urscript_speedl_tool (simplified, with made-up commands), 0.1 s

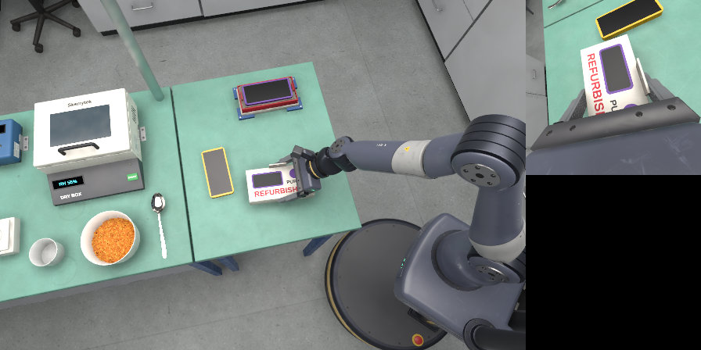R 45 942 307, -70 71 -9, -13 0 99, 95. Base. Camera 977, -1 94 33, 100 1 0

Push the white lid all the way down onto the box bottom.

speedl(in_tool([0.052, 0.088, -0.065, 0.00, 0.00, 0.00]), a=5)
rq_move(41)
set_base([0.000, 0.000, 0.00])
